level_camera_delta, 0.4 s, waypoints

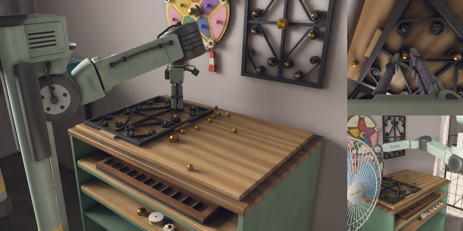R 8 428 1259, 0 100 0, -9 0 -100, 24. Base. Camera 477, -1 36 93, 100 2 0

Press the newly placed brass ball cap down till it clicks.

R500486499
